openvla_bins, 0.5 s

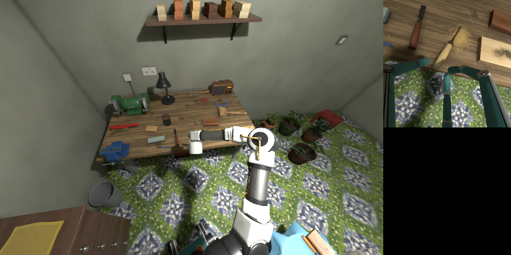R 5 144 1037, -6 9 99, 99 15 5, 31, tips 0 -49 200, 7 4 200, -7 4 199. Base. Head -28 50. Camera 1732, 0 -64 -77

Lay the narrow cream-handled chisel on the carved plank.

126 122 188 127 130 130 45 128 128 128 128 128 128 128 128 128 128 128 128 128 128
